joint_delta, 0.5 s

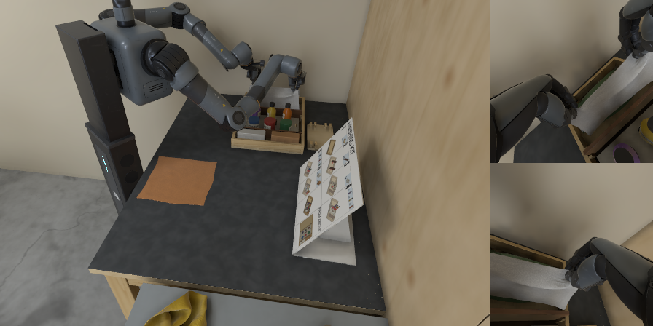R joints 24 31 -5 95 41 -66 -3, 677 -286 977, 17 11 -98, 93 31 20, 0, tips 18 44 121, 24 57 124, 6 53 123, -14 43 56. L joints 92 14 -94 87 58 -86 127, 562 -141 980, 4 -6 -100, -89 -45 -1, 0, tips 17 -43 121, 24 -57 124, 6 -55 123, -14 -43 57. Torso joints 704. Base. Camera -456 -1138 1679, 53 55 -64, 73 -69 1

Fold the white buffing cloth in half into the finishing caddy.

R500500500499500500500500t503521490i499488495m500490495r500500500 Lt504480491i499513495m500509496r500500500 B500500500
